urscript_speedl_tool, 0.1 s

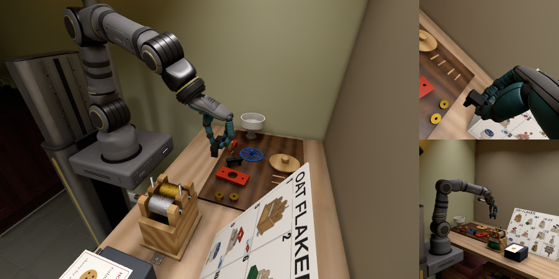R 16 235 387, 2 100 2, 92 -2 -38, 10, tips 13 25 105, 17 47 106, 4 49 105. Base. Camera 453, -1 51 86, 100 2 0

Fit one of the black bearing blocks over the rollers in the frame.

speedl(in_tool([-0.238, -0.077, -0.012, -0.02, 0.06, 0.10]), a=5)
rq_move(255)
set_thumb([0.000, 0.000, 0.000])
set_index([0.000, 0.000, 0.000])
set_middle([0.000, 0.000, 0.000])
set_base([0.000, 0.000, 0.00])
